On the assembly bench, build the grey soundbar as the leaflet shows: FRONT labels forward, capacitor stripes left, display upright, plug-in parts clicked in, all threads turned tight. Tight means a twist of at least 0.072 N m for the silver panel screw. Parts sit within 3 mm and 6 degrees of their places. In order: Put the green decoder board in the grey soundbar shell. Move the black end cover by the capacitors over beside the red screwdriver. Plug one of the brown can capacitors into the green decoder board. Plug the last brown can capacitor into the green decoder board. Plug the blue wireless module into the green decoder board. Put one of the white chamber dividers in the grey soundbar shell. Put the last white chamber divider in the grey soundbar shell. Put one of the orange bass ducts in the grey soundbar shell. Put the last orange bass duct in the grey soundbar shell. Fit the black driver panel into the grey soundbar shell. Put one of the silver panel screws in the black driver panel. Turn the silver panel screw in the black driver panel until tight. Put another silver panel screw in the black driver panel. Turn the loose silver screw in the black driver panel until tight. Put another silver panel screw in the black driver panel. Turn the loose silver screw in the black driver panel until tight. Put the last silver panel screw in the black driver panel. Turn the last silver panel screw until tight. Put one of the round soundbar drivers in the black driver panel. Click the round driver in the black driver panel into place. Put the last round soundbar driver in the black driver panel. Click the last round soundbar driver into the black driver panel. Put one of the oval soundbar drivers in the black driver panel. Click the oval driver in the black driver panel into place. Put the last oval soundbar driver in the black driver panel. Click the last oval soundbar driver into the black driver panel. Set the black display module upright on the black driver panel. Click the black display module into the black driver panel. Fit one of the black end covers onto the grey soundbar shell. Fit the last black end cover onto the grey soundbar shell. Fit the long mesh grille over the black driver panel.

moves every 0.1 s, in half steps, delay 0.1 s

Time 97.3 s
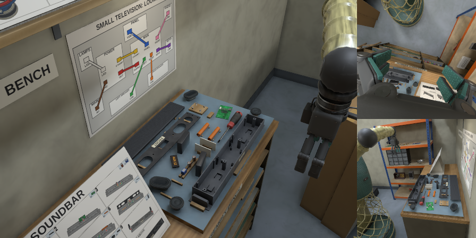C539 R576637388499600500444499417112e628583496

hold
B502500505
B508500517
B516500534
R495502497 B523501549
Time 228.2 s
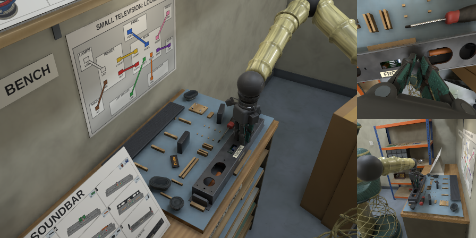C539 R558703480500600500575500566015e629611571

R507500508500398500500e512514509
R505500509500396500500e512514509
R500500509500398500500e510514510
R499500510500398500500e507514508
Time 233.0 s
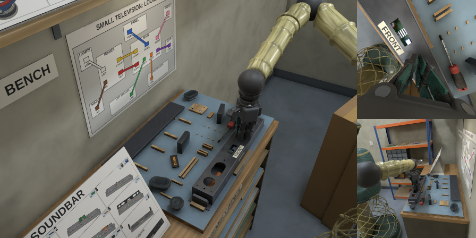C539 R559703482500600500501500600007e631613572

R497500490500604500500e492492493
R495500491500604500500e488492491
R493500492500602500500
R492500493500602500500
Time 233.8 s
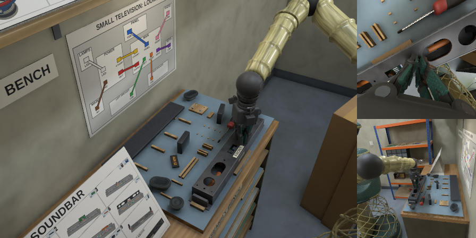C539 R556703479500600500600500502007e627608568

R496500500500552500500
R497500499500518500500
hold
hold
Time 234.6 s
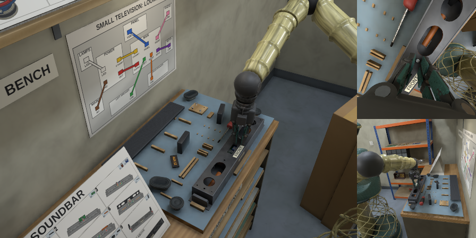C539 R555703479500600500595500469014e627607568

R501500497500486500500
R505500497500446500500
R511500499500410500500
R512500501500396500500e508518511
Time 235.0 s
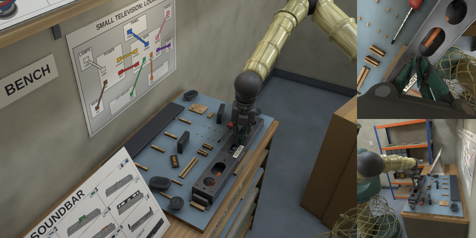C539 R556703479500600500600500504015e627607568

R510500501500396500500e508520511
R509500504500398500500e511518512
R509500504500398500500e511516512
R508500507500398500500
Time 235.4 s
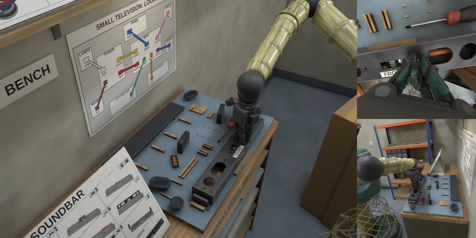C539 R558703480500600500575500566015e629612571

R505500509500398500500
R502500508500398500500
R500500509500398500500e509516509
R500500509500398500500e510518510
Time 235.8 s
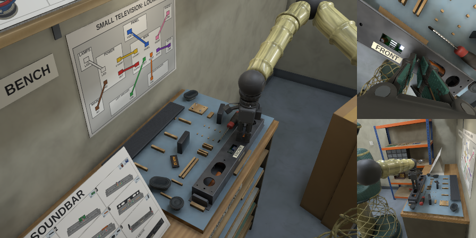C539 R559703481499600500509500600015e632614573

R499500510500398500500e507516508
R496500509500396500500e502514504
R492500507500396500500
R492500507500398500500
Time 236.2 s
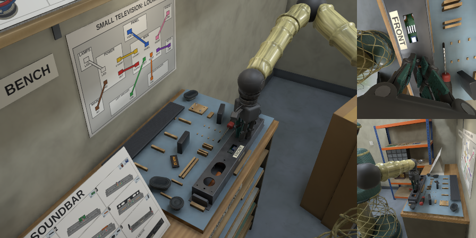C539 R559703484500600500437500578015e633617574

R491500505500398500500
R490500503500396500500
R490500499500396500500e494512501
R489500497500398500500e495512503
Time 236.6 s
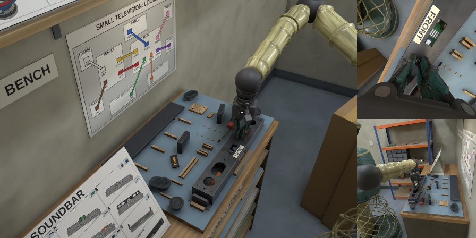C539 R557703485500600500401500512015e632618574

R490500499500398500500e493510499
R491500496500398500500e493506499
R492500493500398500500e489506497
R493500490500396500500e490506499
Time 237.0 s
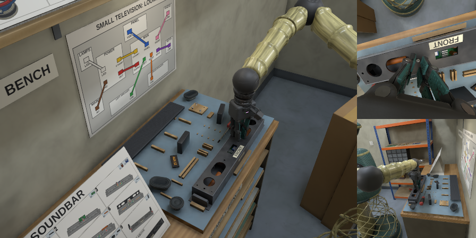C539 R554703484500600500420500441015e630620574

R494500489500394500500
R496500488500394500500
R498500488500394500500
R501500488498392501500
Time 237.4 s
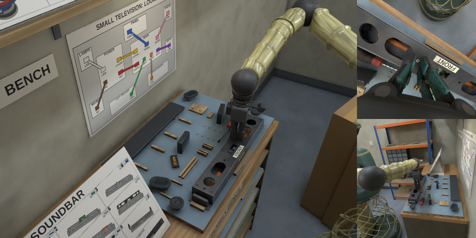C539 R553703482500600500485500401015e628621573

R503500489498392501500e496512500
R503500489500394500485e494514501
R502500492500424500500
R503500496500466500500
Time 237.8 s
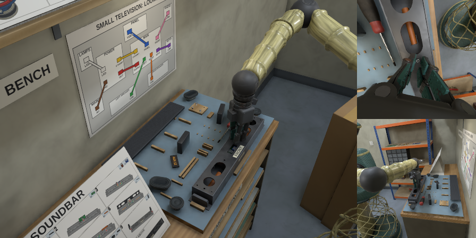C539 R554703480500600500559500419009e627623573

R502500499
R500500500500502500500
R499500503500532500500
R497500506500576500500
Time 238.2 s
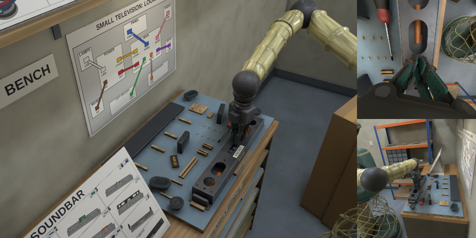C539 R554703480500600500562500421007e627623573

R496500509502600499500
R499500510502606499500e506496503
R500500509500608500500e509500504
R503500510500608500500e512496505
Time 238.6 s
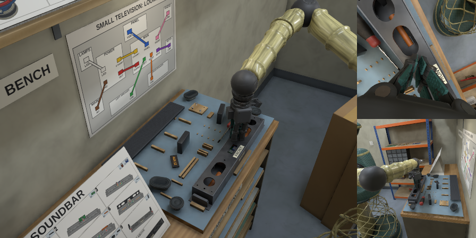C539 R553703482500600499493499400007e628621573

R505500509502606499500e508494502
R506500506502604499500e508494502
R507500505502604499500e508494502
R509500504500602500500
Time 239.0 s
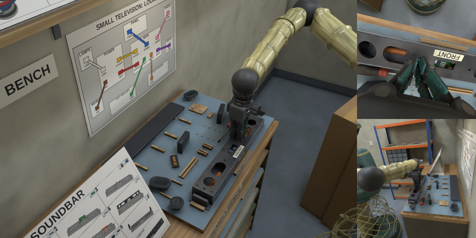C539 R555703484500600500419499442007e630620574

R509500504499602498500
R510500501499602498500
R511500499499602498500e504496500
R510500497499604498500e502498499
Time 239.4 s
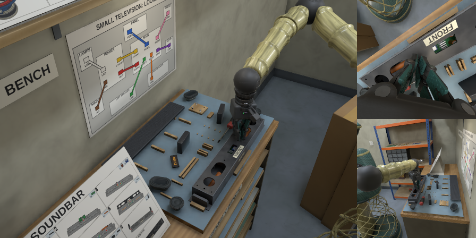C539 R556703485499600500400499504007e632618574

R509500495499604498500e502494499
R510500493500602500500e501492497
R507500492500602500500e498494496
R506500490499604498500
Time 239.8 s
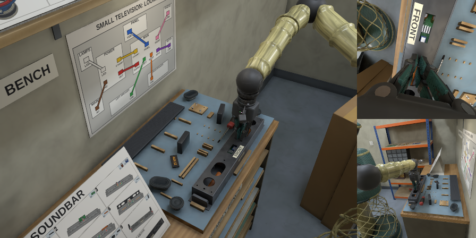C539 R559703483499600500439500579007e633617574

R504500491499602498500
R503500489500602500500
R501500488500602500500e492490493
R499500489500604500500e488492491
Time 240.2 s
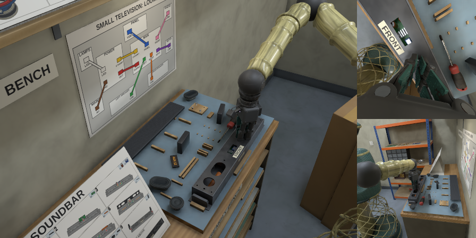C539 R559703482499600500501500600008e631614572

R497500490499604498500e488492491
R495500491499604498500
R493500492500604500500
R492500493502604499500
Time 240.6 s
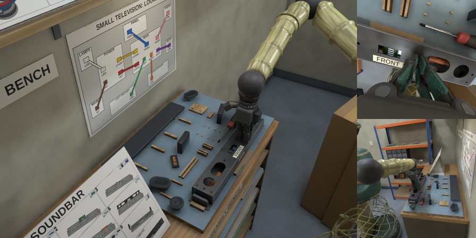C539 R558703480500600499570501571008e629611570

R491500496502602499500e488490491
R490500499500604500500
R490500499501606502500
R491500500500594500500
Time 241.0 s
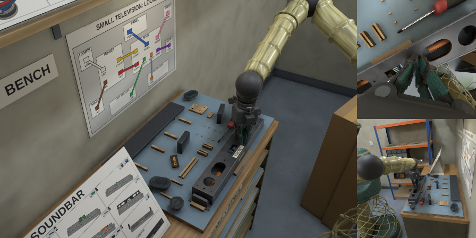C539 R556703479500600499600500502008e627608568

R495500498500554500500
hold
hold
R500500500500500500510
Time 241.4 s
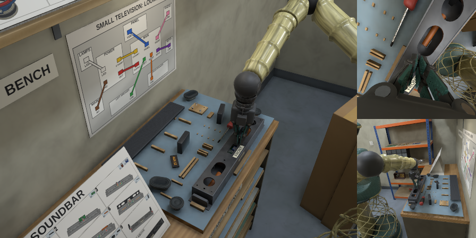C539 R555703479500600499595500469008e627606568

R500500500500500500507
hold
hold
hold
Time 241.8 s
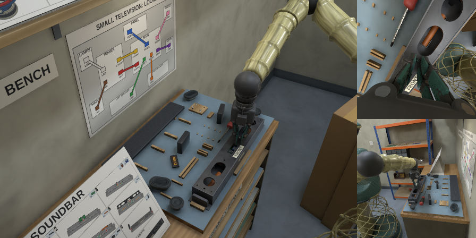C539 R555703479500600500595500469015e627606568

R497486504
R492468511e515498506
R478466535
R464482563
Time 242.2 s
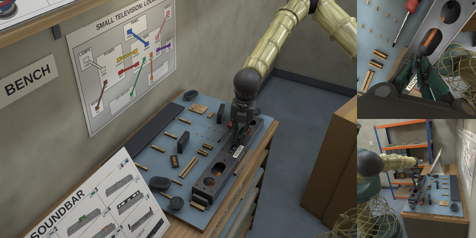C539 R554699481500600499595500469015e630606569

R452496583
R445502591
R444504594
R442504595501500502503e511522512
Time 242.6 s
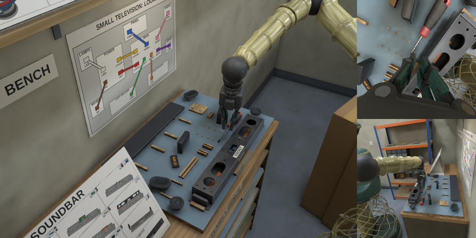C539 R543698499500600499595500469015e634610572

R443504592e505522509
R444504594e501518506
R444504594
R445504591
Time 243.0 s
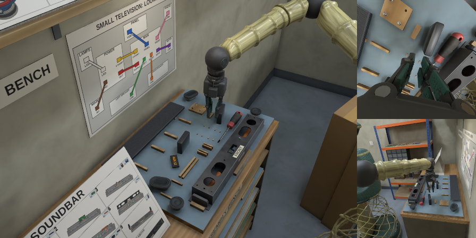C539 R530699522500600499595500469018e635614574

R452516576
R466532555
R480536531
R492528511
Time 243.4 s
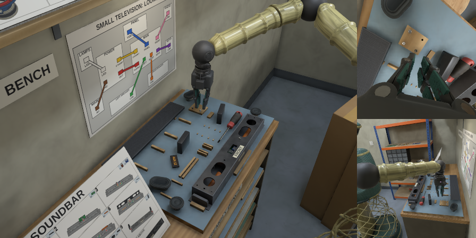C539 R523704535500600499595500469018e632617574

R499516498
R501508497
hold
hold
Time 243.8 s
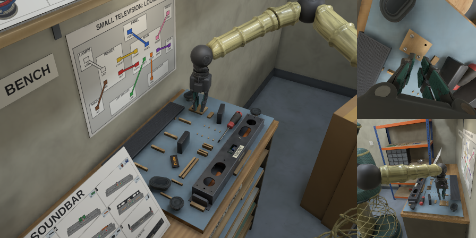C539 R522707536500600500595500469018e632617574

hold
R502512499500498500500
R504526500
R503530501
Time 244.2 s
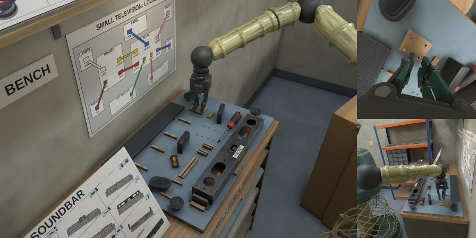C539 R523711536500600499595500470018e632618574

R501520502
R502510499
hold
hold
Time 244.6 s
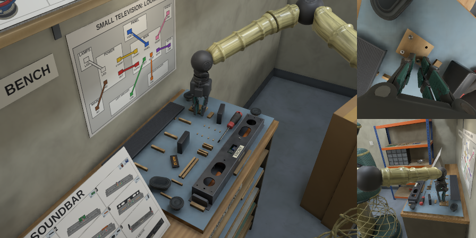C539 R523713536500600499595500470018e631619574

R499498498500500500482
hold
hold
hold
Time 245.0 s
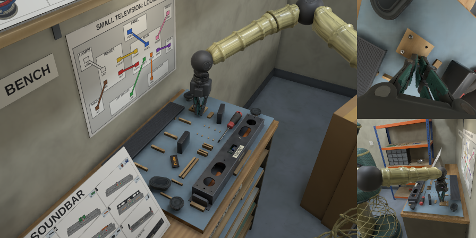C539 R523713536500600499595500470008e631619574

R500500500
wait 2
R502488499
R501474497
R502462495500494500500
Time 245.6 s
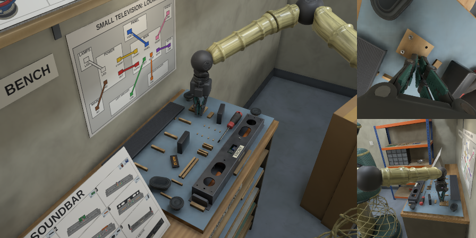C539 R523710536500600499595500470008e632618574

R501460490500484500500
R503472480500462500500e499496498
R505486468502440499500e495504498
R506492456500420500500
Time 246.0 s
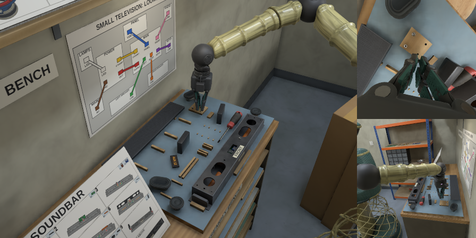C539 R523704532500600500600500497008e632617574

R506490449500406500500
R509490445500398500500
R509492445500394500500
R508492443498394501500
